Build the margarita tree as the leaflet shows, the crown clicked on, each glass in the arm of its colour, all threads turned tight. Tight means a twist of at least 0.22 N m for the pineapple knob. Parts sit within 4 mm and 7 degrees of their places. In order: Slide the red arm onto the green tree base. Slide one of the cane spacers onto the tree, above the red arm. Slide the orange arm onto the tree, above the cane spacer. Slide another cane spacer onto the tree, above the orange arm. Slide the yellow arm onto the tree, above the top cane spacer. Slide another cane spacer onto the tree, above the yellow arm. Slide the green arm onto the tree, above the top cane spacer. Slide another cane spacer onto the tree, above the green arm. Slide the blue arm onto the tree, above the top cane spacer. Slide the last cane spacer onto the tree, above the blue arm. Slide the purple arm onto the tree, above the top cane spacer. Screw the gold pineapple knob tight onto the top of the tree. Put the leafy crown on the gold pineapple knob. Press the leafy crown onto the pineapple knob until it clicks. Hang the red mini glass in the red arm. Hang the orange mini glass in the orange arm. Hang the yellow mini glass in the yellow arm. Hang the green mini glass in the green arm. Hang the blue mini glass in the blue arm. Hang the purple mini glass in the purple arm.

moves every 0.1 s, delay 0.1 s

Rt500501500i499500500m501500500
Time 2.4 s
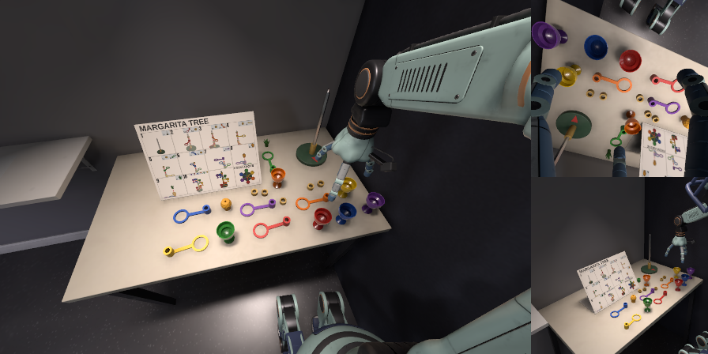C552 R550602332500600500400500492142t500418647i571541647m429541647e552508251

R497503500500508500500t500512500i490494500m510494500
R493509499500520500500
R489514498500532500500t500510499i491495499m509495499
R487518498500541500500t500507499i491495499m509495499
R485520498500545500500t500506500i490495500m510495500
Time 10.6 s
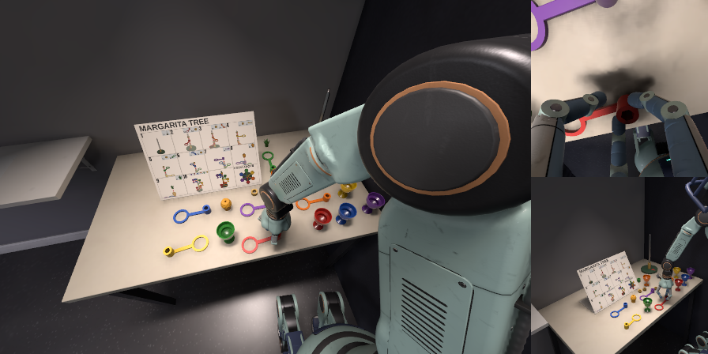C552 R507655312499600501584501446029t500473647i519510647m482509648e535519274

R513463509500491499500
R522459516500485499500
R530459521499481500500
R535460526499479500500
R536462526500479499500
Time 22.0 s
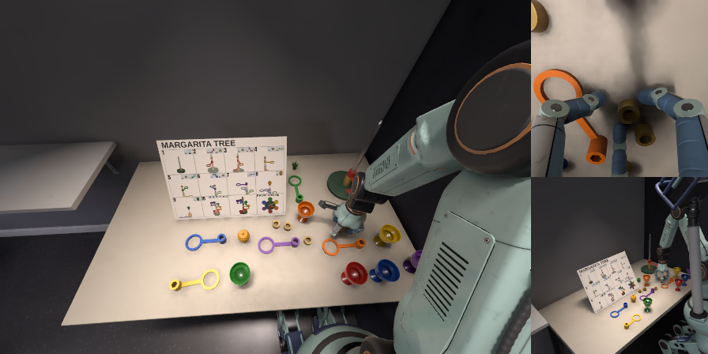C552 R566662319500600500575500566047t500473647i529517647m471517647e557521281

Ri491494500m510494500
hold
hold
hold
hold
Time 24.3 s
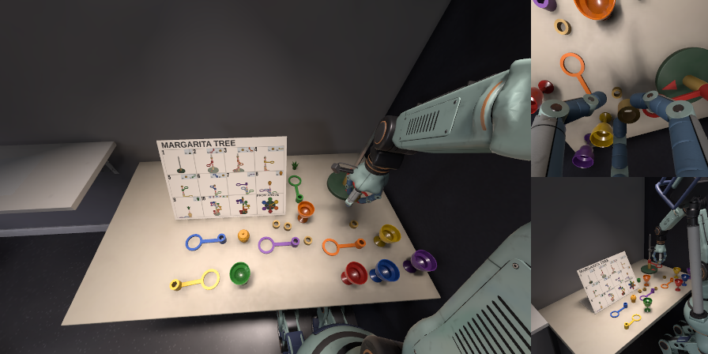C552 R570618332500600500571500571032t500473647i520512645m481512646e554510259

R507449527500497500500
R508449527500497500500
R509450528500497500500
R509451530500496500500
R510453532500496500500
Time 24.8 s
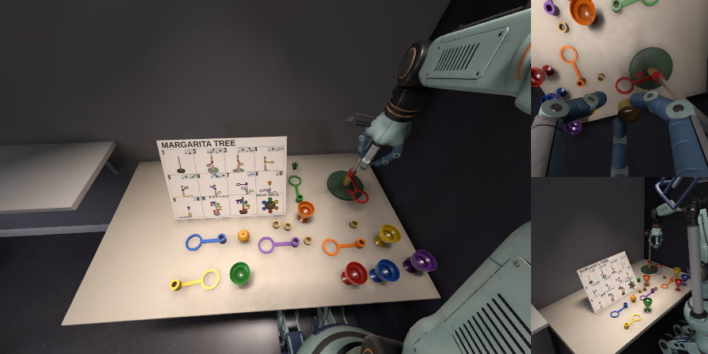C552 R573593345500600500567500575032t500473647i520512645m481512646e555511262

R512455534500497500500
R514462536500497500500
R515471535
R514483530500498500500
R511493522
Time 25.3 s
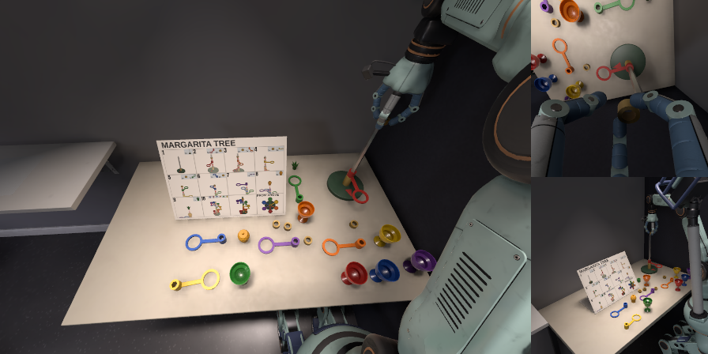C552 R580574363500600500562500578032t500473647i520512645m481512646e560519278

R506499512
hold
hold
hold
R500505501
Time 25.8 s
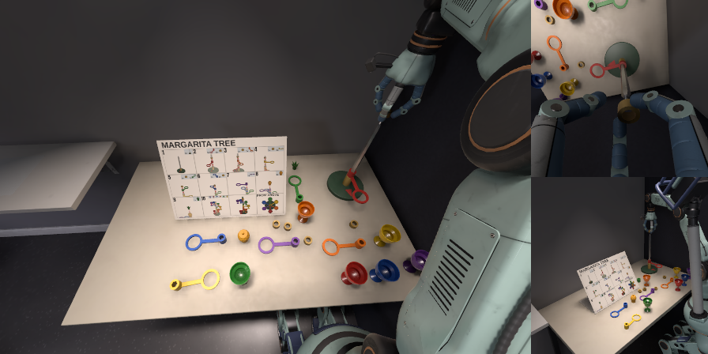C552 R581574365500600500562500578032t500473647i520512645m481512646e561522281

R500510501
R500513500
R500514500
R500516500
R500518500502500499500
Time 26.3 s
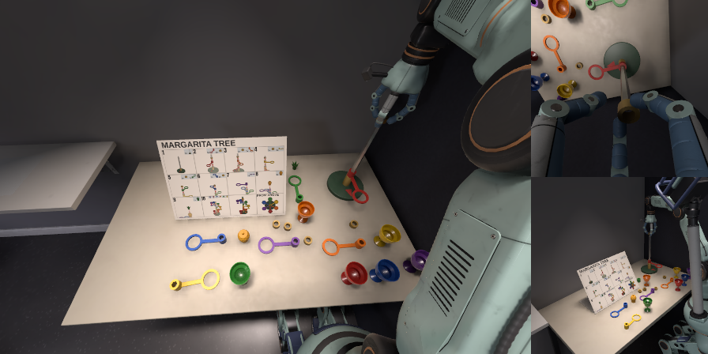C552 R581581366500600500562500578032t500473647i520512645m481512646e561521281

R499520499507500495500
R498521498512500490500
R498522497516500486500i500500502m500500501
R499523497518500485500
R498524498518500485500i499499503m499499501
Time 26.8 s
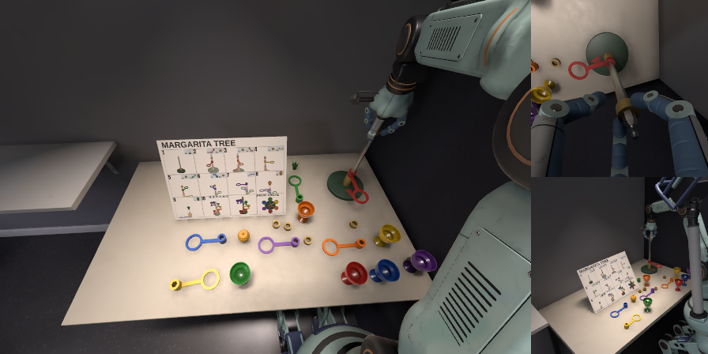C552 R582593365518596523560471575033t500473647i521512647m480512647e556514268

R498527498516500487500i497499502m500499500
R498532499509499493500i497498500m500500499
R499536500503499498500i498499498m501500499
R500539501i500500496
R500539500i503503497m502500499
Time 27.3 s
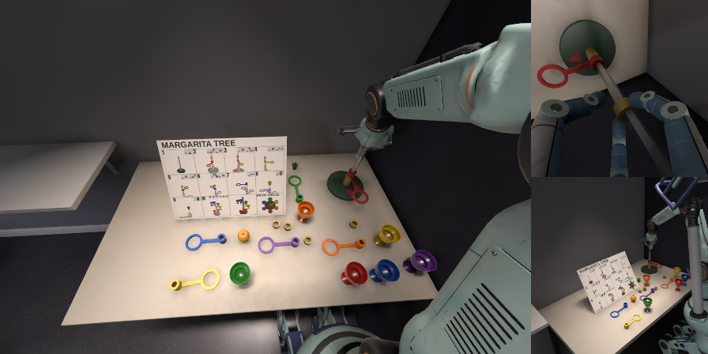C552 R581611365529588537555453569032t500473647i519511647m479511647e554513267

R500539499i503503497m503501499
R500539500m503501499
R500539500i499500501
R500537500i498499502m500499500
R500531500i498498502m499498501
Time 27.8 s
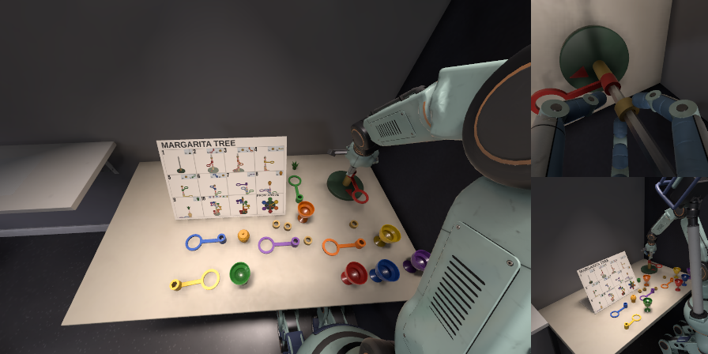C552 R581632365529589537555453569034t500473647i522513646m481512646e555519277

R500523500m499498501
R500512500i498498500
R500504500i499499500m501500500
Ri499500500
Rm501502499
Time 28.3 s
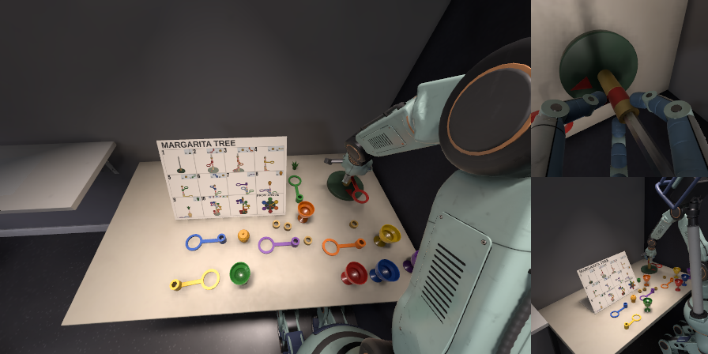C552 R581638365529588537555453569033t500473647i520511647m480511647e556521281

hold
Ri498500499m502502498
Ri511507500m489507500
Ri512507499m486507500
Ri513508499m485507500
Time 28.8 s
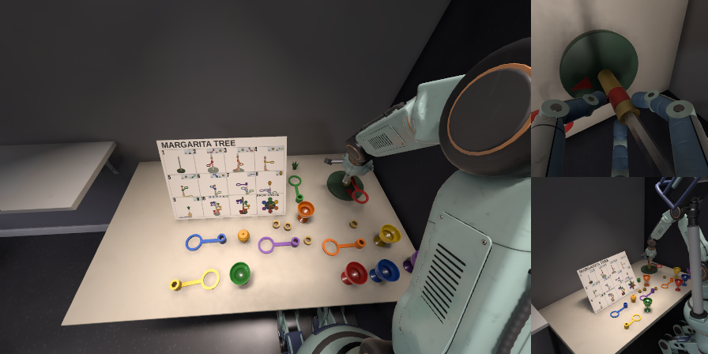C552 R581638365529588537555453569047t500473647i529517646m470518646e556521281

Ri504502500m496501500
Ri499499501m502499501
hold
Rm503498500
Ri499499500
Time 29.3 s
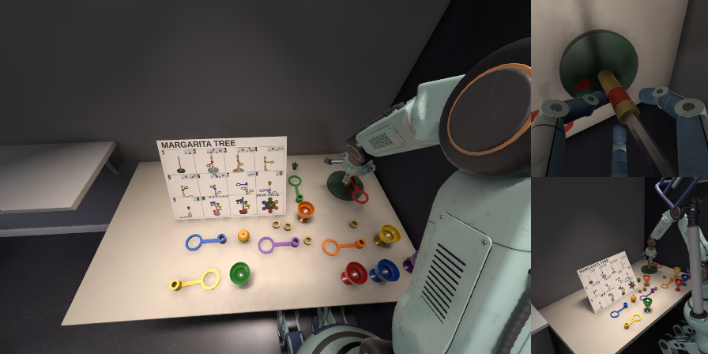C552 R581638365529588537555453569048t500473647i530517647m470517647e556521281

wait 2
R494497493
R488495485500502500500
R484493477499508501500
R483494473498517502500
R488496473497529504500
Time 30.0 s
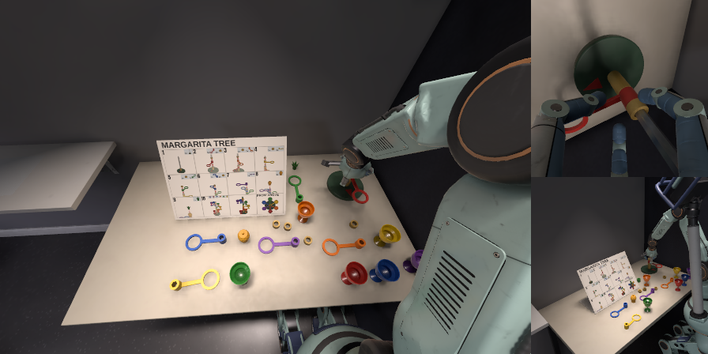C552 R575635356532589532564455562047t500473647i530517647m470517647e553517275

R494499475496539506500
R497501475496544508500
R499502475497546508500
R500502474498546508500
R500503474500545508500
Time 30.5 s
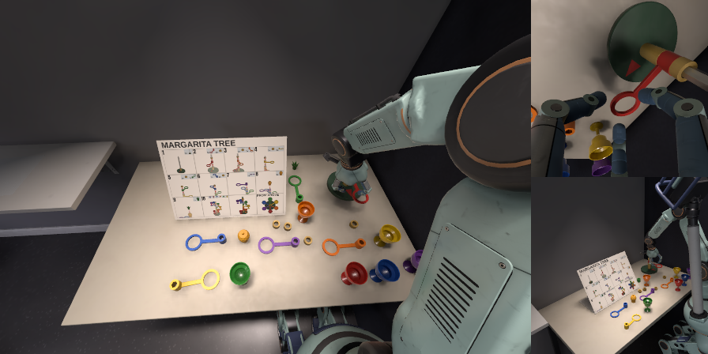C552 R574636343533594503594467505047t500473647i530517647m470517647e552518277

R501504473502545508500
R502505473503546508500
R502506474504545507500
R503506474505545506500
R504507472506545505500
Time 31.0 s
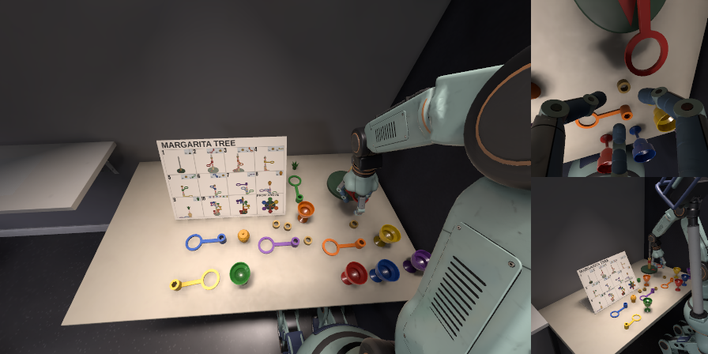C552 R574638328513598487569482430047t500473647i530517647m470517647e556516273

R505509470507545504500
R508511469508544502500
R511514468509542501500
R512513473507532500500
R512510481504520500500
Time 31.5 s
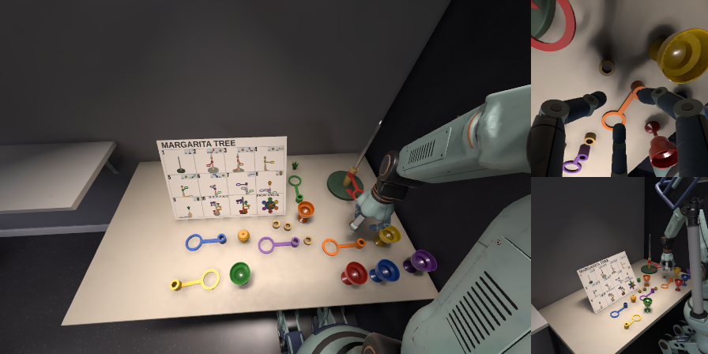C552 R578644312500600497496497400047t500473647i530517647m470517647e558512265

R507506491502510500500
hold
R500500500
hold
R500501500
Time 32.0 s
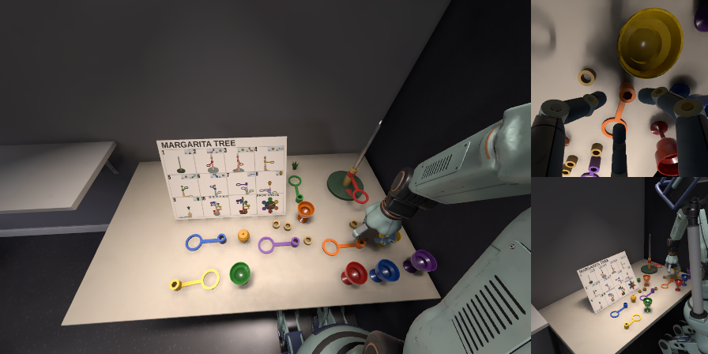C552 R581646309500600500483500401047t500473647i530517647m470517647e559512264

R500508500
R500515500499499500500
R501519500
R501520500
R500520500
